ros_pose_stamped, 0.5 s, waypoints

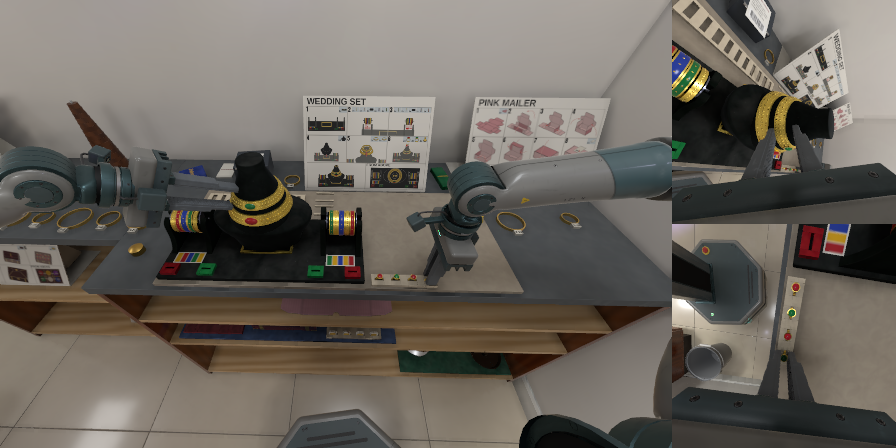R 429 -266 41, 0 0 -100, 99 -13 0, 12. L 567 176 210, 45 -71 -54, 28 -46 84, 32. Base. Head -6 46. Camera 135 -8 550, 69 -8 -72, -11 -99 0
right_pose: {position: {x: 0.4287, y: -0.2665, z: 0.0409}, orientation: {x: -0.751, y: -0.660, z: 0.001, w: 0.001}}
right_gripper: {position: 0.0123}
left_pose: {position: {x: 0.5675, y: 0.1755, z: 0.2100}, orientation: {x: 0.845, y: 0.239, z: 0.134, w: 0.460}}
left_gripper: {position: 0.0324}
base: {forward: 0.0000, left: 0.0000, turn_left: 0.000}
head: {pan: -0.108, tilt: 0.799}

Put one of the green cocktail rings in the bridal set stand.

right_pose: {position: {x: 0.4303, y: -0.2616, z: 0.0653}, orientation: {x: -0.751, y: -0.660, z: 0.001, w: 0.001}}
right_gripper: {position: 0.0000}
left_pose: {position: {x: 0.5593, y: 0.1879, z: 0.2202}, orientation: {x: 0.845, y: 0.239, z: 0.134, w: 0.459}}
left_gripper: {position: 0.0325}
base: {forward: 0.0000, left: -0.0003, turn_left: 0.000}
